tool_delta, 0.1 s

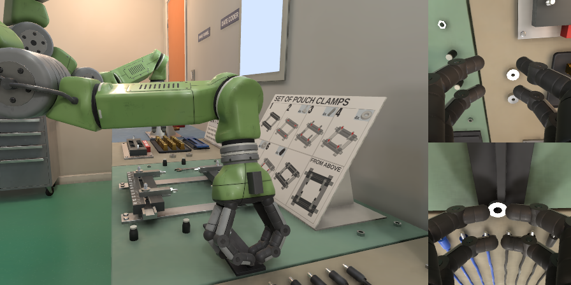R 58 253 391, 10 95 -29, 94 0 34, 14, tips 18 -16 131, 18 14 132, -18 8 131, -18 -10 131. L -217 144 1115, 0 100 0, -25 0 97, 33, tips 18 25 147, 18 -24 147, -18 -24 146, -18 25 147. Base. Camera 273, 0 18 98, 100 -1 0

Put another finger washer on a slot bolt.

R500500501500500500501t500500499i500499498m500496500r500504500 L500500500500500500501t500500500i500499500m500500501r500499500 B500500500
